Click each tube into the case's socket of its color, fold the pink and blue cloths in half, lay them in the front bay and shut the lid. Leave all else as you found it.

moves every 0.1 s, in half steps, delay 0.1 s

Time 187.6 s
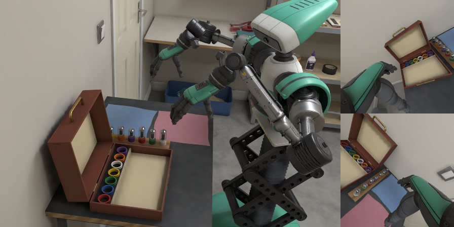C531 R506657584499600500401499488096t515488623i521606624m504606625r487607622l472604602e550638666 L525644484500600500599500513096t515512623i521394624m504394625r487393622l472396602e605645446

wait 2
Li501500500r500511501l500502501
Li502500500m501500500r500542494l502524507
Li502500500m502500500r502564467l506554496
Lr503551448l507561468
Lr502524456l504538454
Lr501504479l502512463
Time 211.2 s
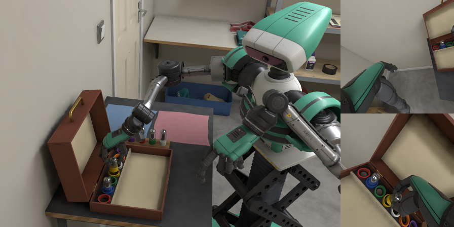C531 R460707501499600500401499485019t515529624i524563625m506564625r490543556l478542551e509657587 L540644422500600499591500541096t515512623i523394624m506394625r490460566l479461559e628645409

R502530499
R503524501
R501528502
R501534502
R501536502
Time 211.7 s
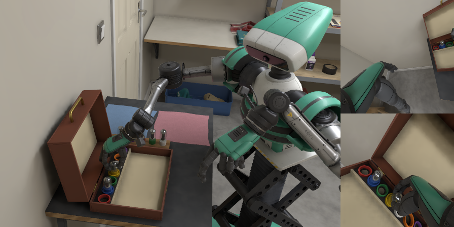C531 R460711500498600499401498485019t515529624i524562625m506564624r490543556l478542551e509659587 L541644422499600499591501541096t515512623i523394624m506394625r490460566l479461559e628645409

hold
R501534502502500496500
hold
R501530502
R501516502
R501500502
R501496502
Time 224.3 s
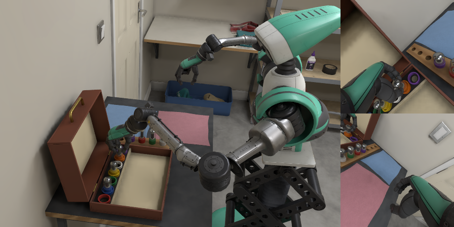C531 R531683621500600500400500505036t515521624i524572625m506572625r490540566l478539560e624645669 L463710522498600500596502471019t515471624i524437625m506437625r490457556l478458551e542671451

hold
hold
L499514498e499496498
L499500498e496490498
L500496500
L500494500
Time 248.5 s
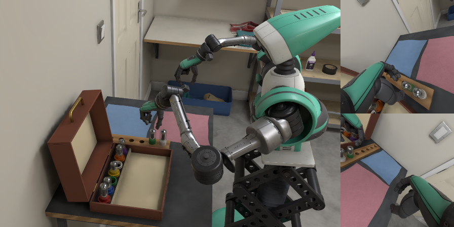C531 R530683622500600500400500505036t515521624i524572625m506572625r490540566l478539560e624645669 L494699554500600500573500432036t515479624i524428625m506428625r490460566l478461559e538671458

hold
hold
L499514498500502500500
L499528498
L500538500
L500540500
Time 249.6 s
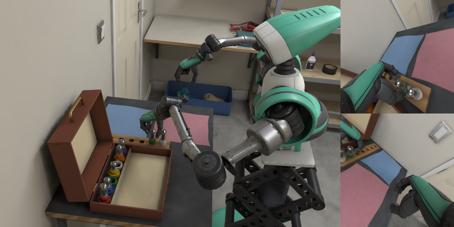C531 R530683622500600500400500505036t515521624i524572625m506572625r490540566l478539560e624645669 L494711554500600500573500431036t515479624i524428625m506428625r490460566l478461559e540676458

L500500500
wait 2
Lt500496500i500504500m500505500
hold
Li500504500m500505500
Lt500497500i500504500m500505500
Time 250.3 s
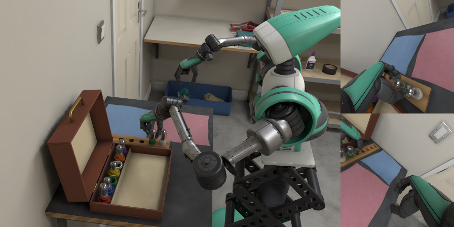C531 R530683622500600500400500505036t515521624i524572625m506572625r490540566l478539560e624645669 L494712554500600500573500431029t515476624i524432625m506432625r490460566l478461559e540676458

Lt500497500i500504500m500505500
Li500504500m500505500
Lt500501500i500505500m500500499
Li500502500m500499499
Lt501487497i499505498m500506497r500500499l501500499
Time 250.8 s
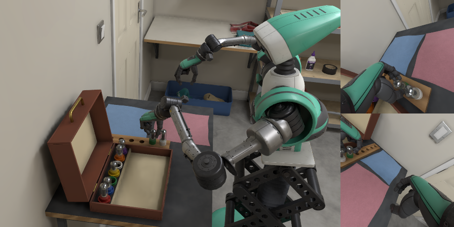C531 R530683622500600500400500505036t515521624i524572625m506572625r490540566l478539560e624645669 L494711554500600500573500431024t515475624i524437626m506436625r490460566l478461559e540676458

Lt502475493i498509497m499512496r500500497l501500497
L500486500t502483496i499506498m500508498
L500464500t502482495i499508497m500509497r500500497
L500438500t502479493i498511496m500511495r500500497l500500498
L500418500t502477492m499512495l501500498e483464504
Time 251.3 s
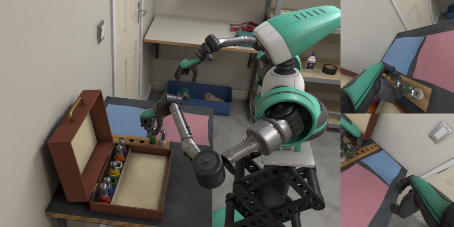C531 R530683622500600500400500505036t515521624i524572625m506572625r490540566l478539560e624645669 L494707554500600500573500431021t515472624i524437625m507437625r490460562l479461556e540675458

L498408494r500500497l501499498
L492406484500498500500r500500497l500499498
L480430460500494500500l500500498
L463464431500488500500r499499497l500500498
L452490412502484499500
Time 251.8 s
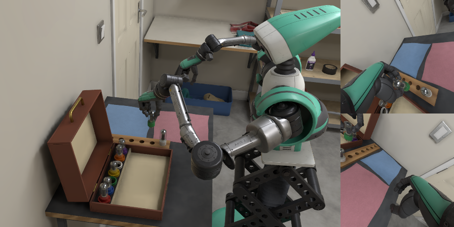C531 R530683622500600500400500505036t515521624i524572625m506572625r490540566l478539560e624645669 L491685548499600500575500434020t516472624i523436625m506438625r491460558l479460553e537666457

L449498404502484499500
L449500404500484500500r500499499l500499499
L449498407498484501500e526484456
L450500408499484498500
L449498407500484500500t501478493r500498499l500499499
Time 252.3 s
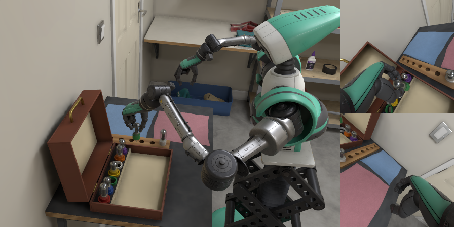C531 R530683622500600500400500505036t515521624i524572625m506572625r490540566l478539560e624645669 L477685522500600500584500446020t516472624i523436625m506438625r490458556l478459551e544663444

L449500404498484501500
L449500404498484501500
L451502407500484500500t501476492i499512497m500513495
L453508409500484500500
L459526426500488500500t501473490i498514495m500514493
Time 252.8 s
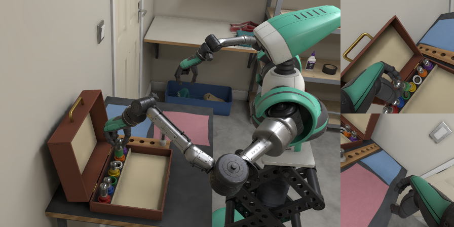C531 R530683622500600500400500505036t515521624i524572625m506572625r490540566l478539560e624645669 L464685496500600500591500459020t515472624i524437625m506438625r490457556l478458550e550661437

L476552458500494500500t502470488i497515494m499516492
L492566484498496501500t503468487i497516494m499517492e513510491
L499564496i498515494
L502544499
L501522502t502475491i498512496m500513494
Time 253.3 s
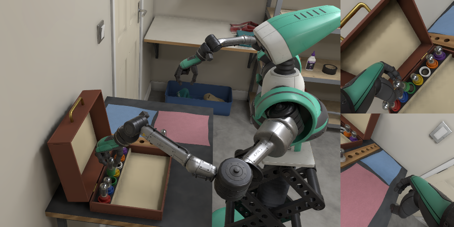C531 R530683622500600500400500505036t515521624i524572625m506572625r490540566l478539560e624645669 L459700488500600500593500463019t514472624i524437625m506438625r490457556l478458550e553662435

Lt502478493i498510497m500512495
hold
hold
L498516501
L496532501
L497538499
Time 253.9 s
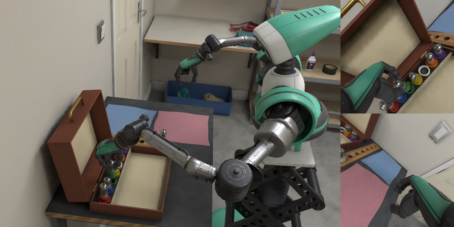C531 R530683622500600500400500505036t515521624i524572625m506572625r490540566l478539560e624645669 L459702488500600500593500463020t515472624i524437625m507438625r490457556l478458550e553664435

L498534501
L500528500
L500522500
L502526499t502476492i498511496m499513494
L502534499t503473490i498513496m499515493
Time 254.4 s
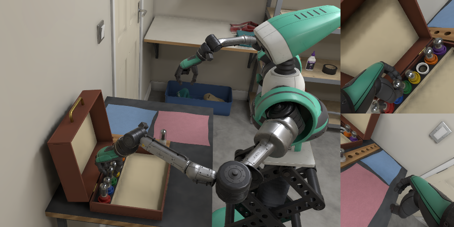C531 R530683622500600500400500505036t515521624i524572625m506572625r490540566l478539560e624645669 L459709488499600500593501463020t515472624i524437625m507438625r490457556l478458550e553666435

L501534497t504469488i498514495m499516492
L501532497t504467486i497515494m499516493
Lt504467487
hold
L501528497
L501514497
L501500497
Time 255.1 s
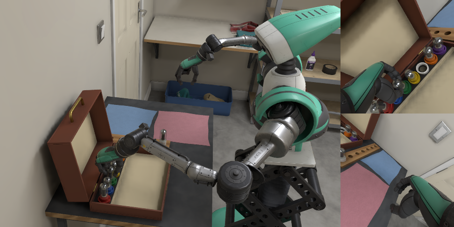C531 R531683622500600500400500505036t515521624i524572625m506572625r490540566l478539560e624645669 L459710489498600500593502463020t514472624i523438624m507438624r490457556l478458550e553667435

L501496497
L501494497
hold
hold
hold
Lt502483495i499508498m499509497
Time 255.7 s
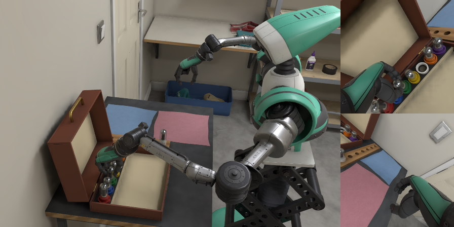C531 R530683622500600500400500505036t515521624i524572625m506572625r490540566l478539560e624645669 L459709488500600500593500463020t515472624i524437625m507437625r490457556l478458550e553666435

Lt499500500i500501500m500501500
Lt500501500i500499500m500499500
Lt500501500i499499500m500498500
Lt500501499i499498499m500498499
L500498500t500502500i500498500m500498500
Lt500506500i500493500m500493500r500502504l500501503
Lt500504500i500493500
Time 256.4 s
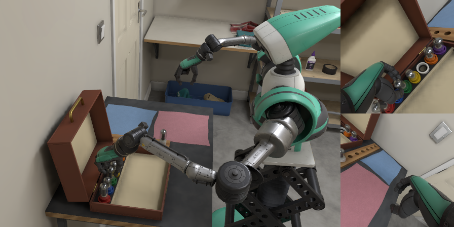C531 R530683622500600500400500505036t515521624i524572625m506572625r490540566l478539560e624645669 L459709488500600500593500463026t515475624i523433625m507435625r490457556l478458550e553666435

Lt500503500i500496500r500502507l501502506
Lm499498500r500500504l500501503
Lr500500504
Ll500500502
L500486500r500500502
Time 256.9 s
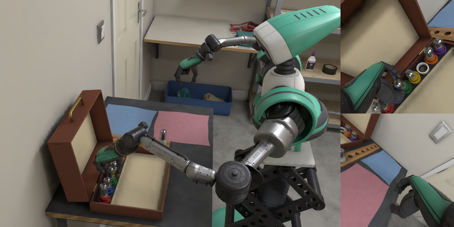C531 R530683622500600500400500505036t515521624i524572625m506572625r490540566l478539560e624645669 L459709488500600500593500463037t514479624i523428625m506428625r490459563l478460556e553666435

L500464500r500500502
L508446509500502500500l501500502
L520440525500504500500r500501501
L534454547500506500500r500501501
L552480569500508500500l500501501e499494498
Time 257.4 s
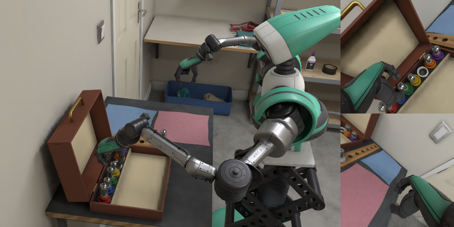C531 R530683622500600500400500505036t515521624i524572625m506572625r490540566l478539560e624645669 L461699491500600500593500462037t514479624i523428625m506428625r490459566l479460559e552664435

L563500583502510499500
L564504587502510499500
L564504587500510500500
L564504587499510498500
L565504589499510498500
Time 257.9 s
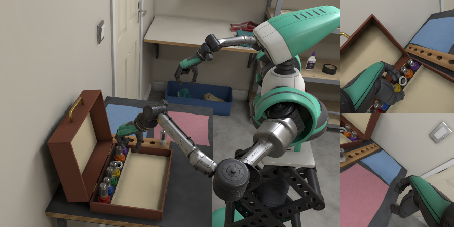C531 R530683622500600500400500505036t515521624i524572625m506572625r490540566l478539560e624645669 L476697512499600500589501454037t514479624i523428625m506428625r490460566l479461560e551665437

L565506589502510499500
L564506587502510499500e478514535
L564504587500512500500e472512541
L563502585500512500500
L561504582500510500500
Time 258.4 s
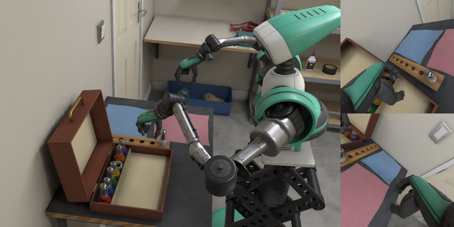C531 R530683622500600500400500505036t515521624i524572625m506572625r490540566l478539560e624645669 L493698536500600500584500446037t514479624i523428625m506428625r490460566l479461560e545669446

L552504569500508500500
L539502551500506500500
L523500530
L508500512
L501500502
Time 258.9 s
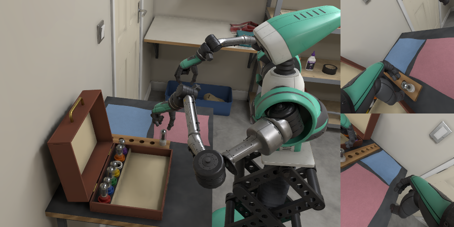C531 R530683622500600500400500505036t515521624i524572625m506572625r490540566l478539560e624645669 L505699553499600500581500441037t514479624i523428625m506428625r490460566l479461560e540673456

hold
hold
L500522500
L500544500
L502554499
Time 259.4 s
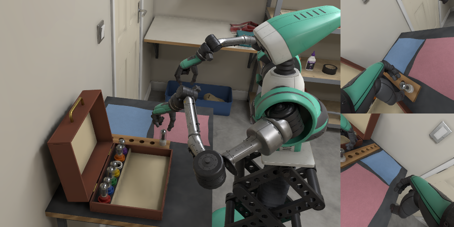C531 R530683622500600500400500505036t515521624i524572625m506572625r490540566l478539560e624645669 L505703553500600500581500441037t514479624i523428625m506428625r490460566l479461560e540674457

L500548500
L499530498
hold
hold
hold
L500500500t501496500i500504500m500505500
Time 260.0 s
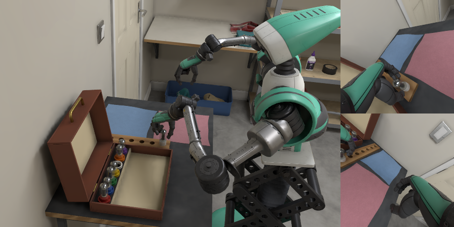C531 R530683622500600500400500505036t515521624i524572625m506572625r490540566l478539560e624645669 L505711553500600500581500441037t514479624i523428625m506428625r490460566l479461560e542677456

hold
Li500504500m500505500
Lt500497501i500504500m500505500
Li500504500m500505500
Lt500497500i500504500m500505500
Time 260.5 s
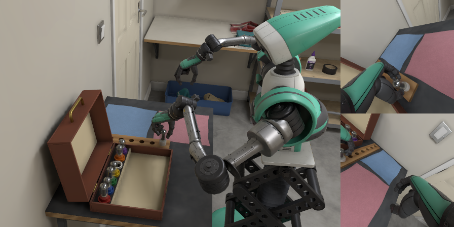C531 R530683622500600500400500505036t515521624i524572625m506572625r490540566l478539560e624645669 L505711553500600500581500441026t515475624i523433625m506435625r490460566l479461560e542677456

Lt500495500i500505500m500501500
Lt500499500i500505500
Lt500493498i500502499m500504498
Lt502480494i499508497m500511496r500500498l500499498
Lt502473491i498511496m500513495r500500497l501500497
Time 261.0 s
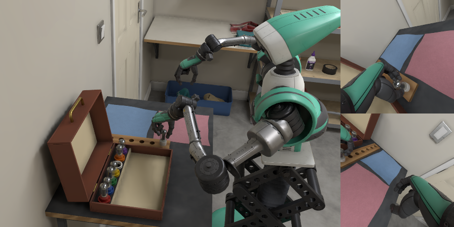C531 R530683622500600500400500505036t515521624i524572625m506572625r490540566l478539560e624645669 L505711553500600500581500441022t515474625i524437625m506437625r490460566l479461560e542677456

Ll501499497
L500486500i498512496m499514494r500500497l501499497
L500466500t502474491r500500497
L502440499i498513496l500500498e486474505
L500420500t503473490m499514494r500500497l500500498e481464508
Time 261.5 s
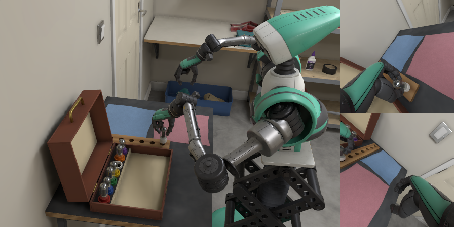C531 R530683622500600500400500505036t515521624i524572625m506572625r490540566l478539560e624645669 L505706553500600500581500441020t515472624i524437625m506437625r490460561l479460555e542676456

L496408498t503472490m499515494l500500498
L492410491499500498500i498513495r500500497l500499498
L472428473499496498500t503471489i497514495m500515493r500499498l500499498
L446460449500490500500m500515493
L430486432502488499500t503470488i497514495r499499499l500499499
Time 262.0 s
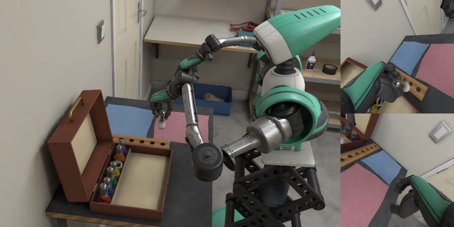C531 R530683622500600500400500505036t515521624i524572625m506572625r490540566l478539560e624645669 L501685549500600500582500443020t516472624i524437625m505438625r491460558l479459552e537667457

L423498426502488499500t502469488i498515495m500516493r499499499l500499499
L423500426500488500500t503467487i498516494m500517492
L423500426498486501500t503466486i498517494r500499499
L424498428498486501500r500499499e510486476
L424500428500486500500e508486480
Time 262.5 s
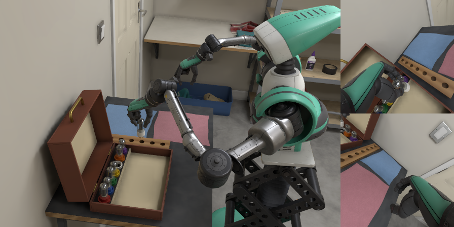C531 R530683622500600500400500505036t515521624i524572625m506572625r490540566l478539560e624645669 L480684529501600500588499453019t516472624i524437625m506438626r490458557l478458551e542665448

L424502428501486502500
L427508431501488502500
L443528444498490501500
L469554468
L488566489
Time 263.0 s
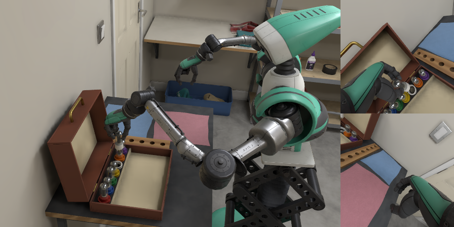C531 R530683622500600500400500505036t515521624i524572625m506572625r490540566l478539560e624645669 L463689512501600500593500463019t516472624i524437625m506438626r490458556l478458551e543663445

L496562498
L501544502
L503520501
hold
hold
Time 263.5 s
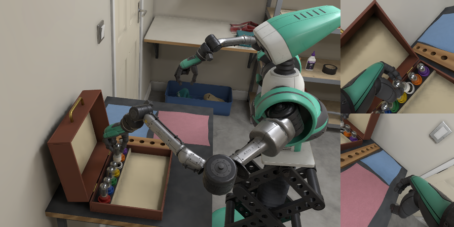C531 R530683622500600500400500505036t515521624i524572625m506572625r490540566l478539560e624645669 L462700511500600500593500462019t516472624i524437625m506438626r490458556l478458551e545668445

hold
L498516501
L497532502
L497538502
L498534501
L500528500
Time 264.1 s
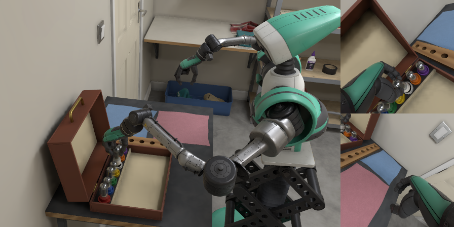C531 R530683622500600500400500505036t515521624i524572625m506572625r490540566l478539560e624645669 L461706511500600500593500462019t516472624i524437625m506438626r490458556l478458551e546670445

L502522499501498502500t502466486r500499500
L502526499
L502532499
L500532500
Lt504466485i497516494
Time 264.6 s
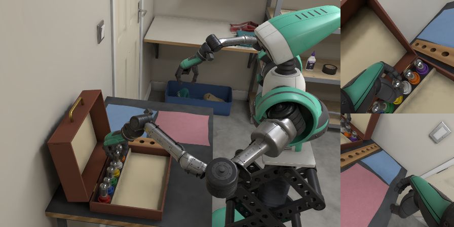C531 R531683622500600500400500505036t515521624i524572625m506572625r490540566l478539560e624645669 L461709511498600501593502463019t515472624i524438625m506438625r490457556l478458551e547671445

hold
hold
L500514500
L500500500e496490498
L500496500
L500494500
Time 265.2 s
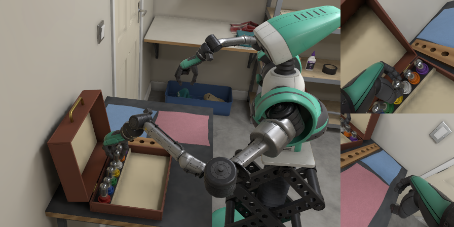C531 R530683622500600500400500505036t515521624i524572625m506572625r490540566l478539560e624645669 L461709511500600500593500463019t515472624i523438625m506438625r490457556l478458551e546670445

hold
L500494500500500500500
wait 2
Lt501482495i499508498m500509497
L500496500t500499500i500500501m500501500
Lt500501500i500499500m500499500
Lt500501499i500498499m500498499
Lt500501499i500498499m500498499
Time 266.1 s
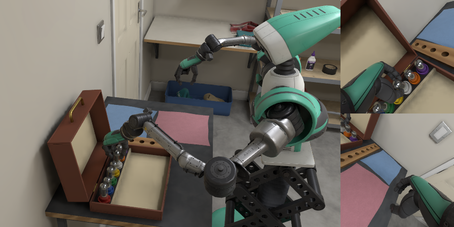C531 R530683622500600500400500505036t515521624i524572625m506572625r490540566l478539560e624645669 L461708511500600500593500463023t515475624i523437626m506437626r490457556l478458551e546670445

Lt500502500i500497500m500497500
Lt500506500i500493500m500492500r500501502l500502502
Lt500505500r500502506l500501502
Lt500502500i500495500r500501505l501502506
Lm501498500r500501503l500500504
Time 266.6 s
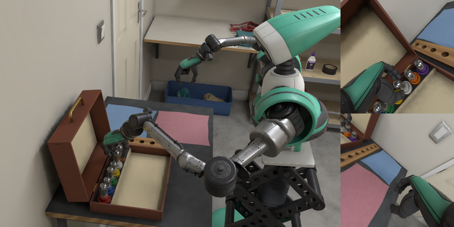C531 R530683622500600500400500505036t515521624i524572625m506572625r490540566l478539560e624645669 L461708511500600500593500463035t515480624i523430625m506429625r490458558l478459553e546670445

Lr500500502l500501502
Lr500500502l500500502
R500510500 L500488500r500500502
R503526501 L500466500t500499500r500500502
R504546502 L509448506r500500502l500500501
